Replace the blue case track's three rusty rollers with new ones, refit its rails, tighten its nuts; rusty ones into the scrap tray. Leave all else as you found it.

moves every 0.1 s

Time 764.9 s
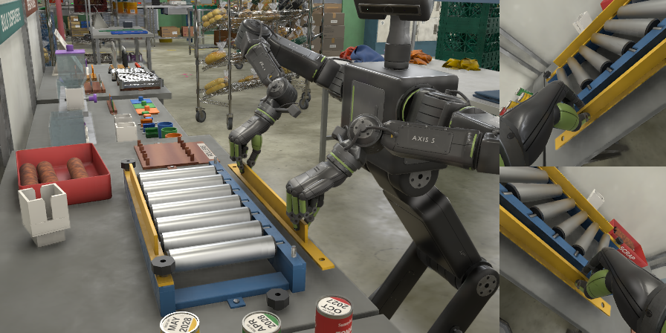C519 R498611579493600496410492457000t516538623i517553625m507544567r490540560l479540554e506536661 L527612492492600499598508517000t516461624i516446626m506456567r490459559l479460553e623568461

R491459498e514479509 L491458498
R478474494m500500497r500501498l500501498e506491503 L479473494m500500497r500499498
R468491491e498502497 L469490491
R471500492m500501498r500501498 L470499492m500499498r500499499l500499499
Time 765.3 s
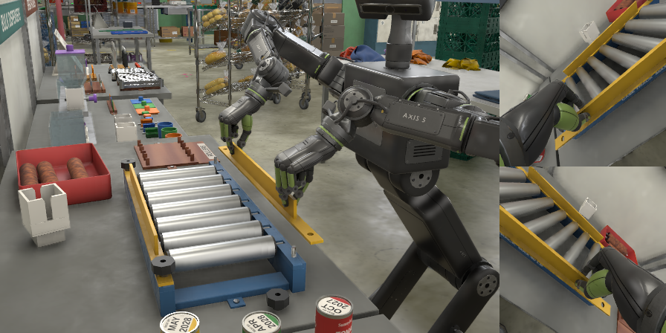C519 R490600576493600497410493457000t516538623i516553625m507544564r490541557l478541552e509531663 L519601490492600499598508517000t516461624i516446626m506456564r490459557l478459552e615564460

R481501495 L480500494e484493500
R492499498 L492498498e494495500
Rr499501499l500501499 Lr499499499
hold
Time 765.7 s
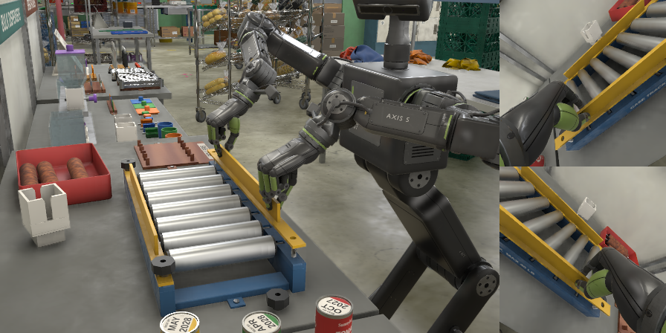C519 R484601574494600497410493457000t516538623i516553625m507545563r490542556l478541552e508532661 L513601488493600499598507517000t516461624i516446626m506455563r490458556l478459551e611562460

hold
L500499501
R500501502 L500501501
R502502502 L501502502
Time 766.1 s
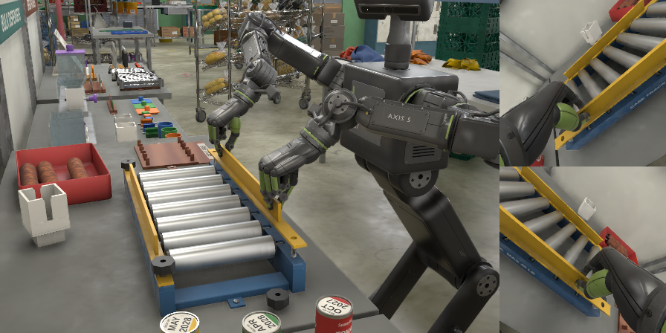C519 R485601575493600497410492457000t516538623i516553625m507545563r490543555l478542551e508532662 L513602488492600499598508517000t516461624i516446626m506455563r489457556l478458551e611562460

R503503503 L503503503
R503503503 L503503502
R502503502 L502503502
R501503502 L501503501
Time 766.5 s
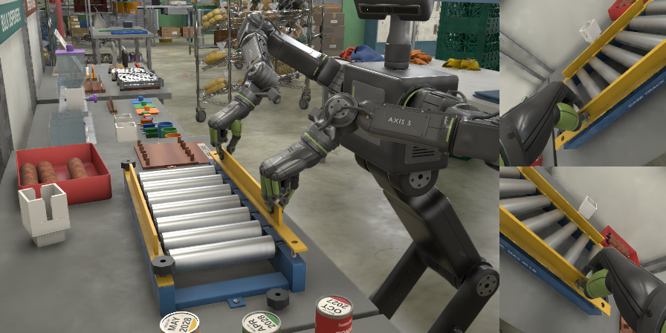C519 R485603575493600497410492457000t516538623i516553625m507545563r490543555l478542551e507533662 L514604488492600499598508517000t516461624i516446626m506455563r489457556l478458551e611563460

R500504502 L501503501
R500504502 L501503501
R501503502 L501503501
R501503502 L501503501
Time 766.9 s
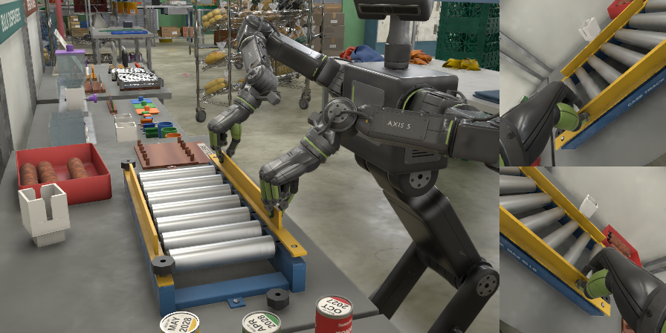C519 R485605575493600497410492457000t516538623i516553625m507545563r490543555l478542551e507535661 L514606488492600499598508517000t516461624i516446626m506455563r489457556l478458551e611563460

R501503502 L501503501
R501504501 L501503501
R501504501 L501503501
R501503502 L501503502
